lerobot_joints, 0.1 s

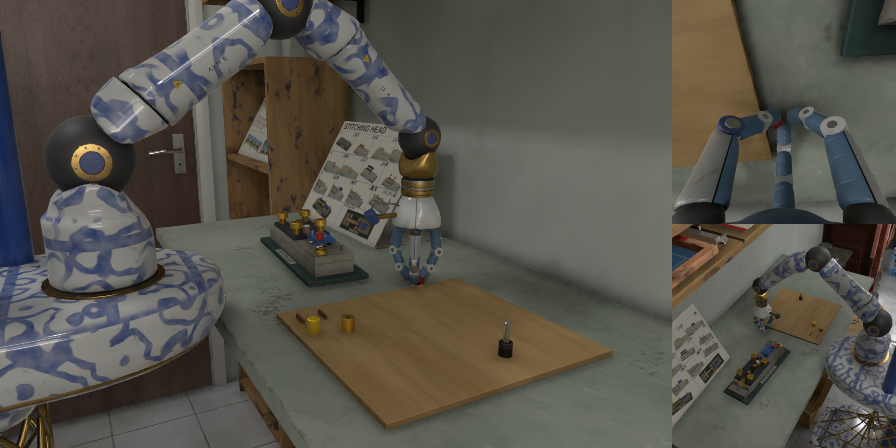R joints 1 47 2 88 -2 46 -52, 583 4 21, -1 0 -100, 59 81 0, 11, tips 0 -13 147, 11 6 147, -12 7 147. Torso joints 588. Base. Camera 39 -784 351, 42 87 -24, 90 -44 -1
{"j1.pos": 1.1, "j2.pos": 46.6, "j3.pos": 2.2, "j4.pos": 88.0, "j5.pos": -1.9, "j6.pos": 46.0, "j7.pos": -52.0, "grip.pos": 8, "thumb_x.pos": 0.0, "thumb_y.pos": -13.5, "thumb_z.pos": 146.6, "index_x.pos": 11.3, "index_y.pos": 6.2, "index_z.pos": 146.6, "middle_x.pos": -12.0, "middle_y.pos": 7.0, "middle_z.pos": 146.7, "t1.pos": 587.7, "forward.pos": 0.0, "left.pos": 0.0, "turn_left.pos": 0.0}

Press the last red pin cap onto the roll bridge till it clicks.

{"j1.pos": 1.0, "j2.pos": 46.7, "j3.pos": 2.3, "j4.pos": 88.2, "j5.pos": -1.9, "j6.pos": 45.8, "j7.pos": -51.9, "grip.pos": 7, "thumb_x.pos": 0.0, "thumb_y.pos": -13.4, "thumb_z.pos": 147.3, "index_x.pos": 11.6, "index_y.pos": 6.3, "index_z.pos": 146.8, "middle_x.pos": -11.0, "middle_y.pos": 6.7, "middle_z.pos": 147.0, "t1.pos": 587.5, "forward.pos": 0.0, "left.pos": 0.0, "turn_left.pos": 0.0}
